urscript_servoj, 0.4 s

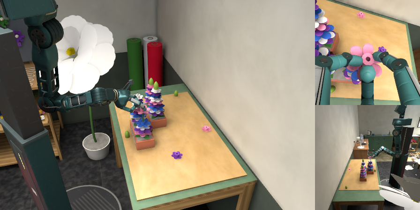R joints 60 -18 129 58 -77 65, 362 -226 994, 59 -49 -64, -72 -68 -14, 24, tips 0 -19 141, 18 10 157, 19 -11 99. Torso joints 772. Base. Camera -376 -1027 1731, 61 57 -55, 68 -74 -1
servoj([1.0460, -0.3064, 2.2431, 1.0127, -1.3357, 1.1343])
rq_move(214)
set_thumb([0.000, -0.019, 0.141])
set_index([0.018, 0.010, 0.157])
set_middle([0.019, -0.011, 0.099])
set_torso([0.772])
set_base([0.000, 0.000, 0.0000])

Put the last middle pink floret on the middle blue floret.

servoj([1.0468, -0.3098, 2.2246, 1.0177, -1.3250, 1.1153])
rq_move(239)
set_thumb([0.000, -0.017, 0.141])
set_index([0.013, 0.008, 0.155])
set_middle([0.019, -0.010, 0.099])
set_base([0.000, 0.000, 0.0002])
